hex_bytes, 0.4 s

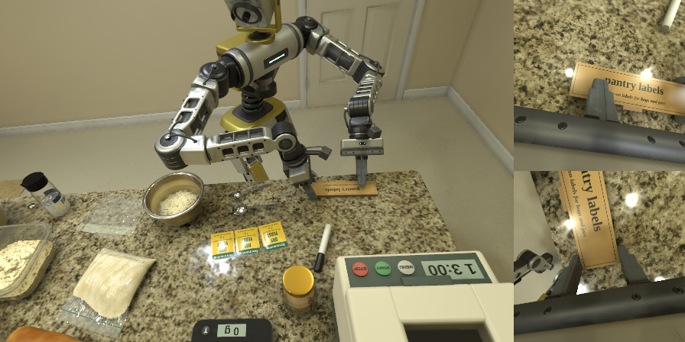R 81 671 598, 34 94 -3, -8 0 -100, 52. L 223 659 600, -5 75 -66, -100 0 8, 0. Camera 686, -9 69 71, 99 12 0

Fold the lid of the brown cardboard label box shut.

7F68337178008008008D18F17194EA8007FD80B6D9
